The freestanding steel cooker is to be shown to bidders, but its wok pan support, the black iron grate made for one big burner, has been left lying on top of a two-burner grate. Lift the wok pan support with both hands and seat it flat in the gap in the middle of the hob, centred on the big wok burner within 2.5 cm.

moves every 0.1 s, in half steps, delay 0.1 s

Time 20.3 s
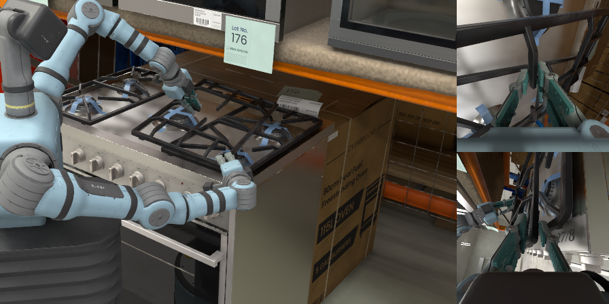C526 R504698634481513597529595493021e462682548 L475686708535579550538439570014e403609671

L495484493
R498494490503500495510
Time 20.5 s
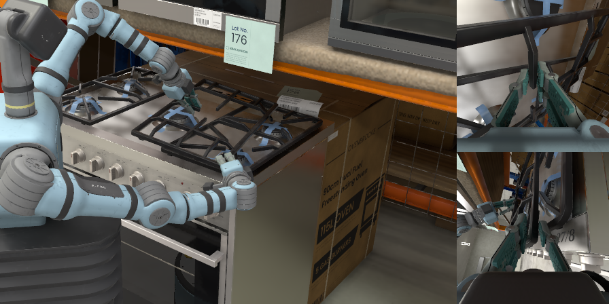C526 R504698634481513597529595493021e462682548 L475686708535579550538440570014e403609671

hold
hold
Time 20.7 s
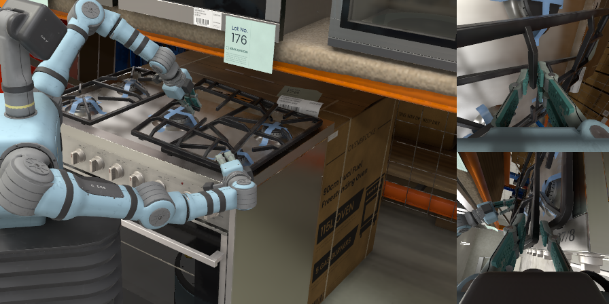C526 R504698634481513597530595493031e462682548 L475686708534579550538439570014e404609671

R495498496
R497498496
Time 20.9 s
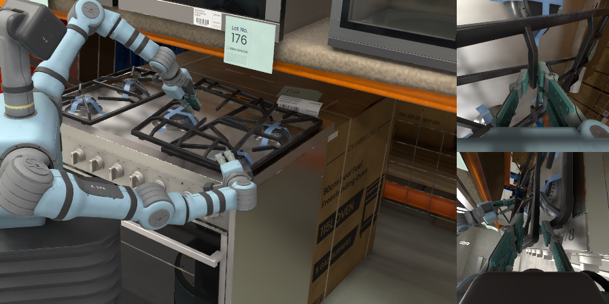C526 R504698634481513597531595494031e462682547 L475686708534579550538439570014e404609671

R500496496501500503500 L497488496499500497500
R503492490498500504500 L498486499499502497500
